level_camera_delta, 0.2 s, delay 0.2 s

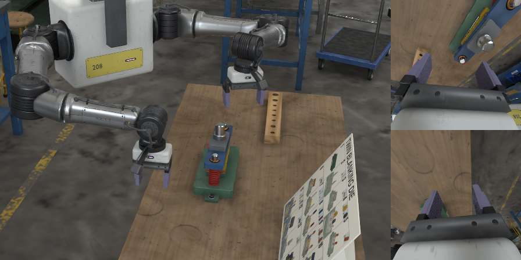R -89 874 1293, 0 100 0, -99 0 15, 64. L 165 770 1573, 0 100 0, -97 0 -22, 94. Base. Camera 1003, 1 49 87, 100 -3 0

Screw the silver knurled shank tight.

done
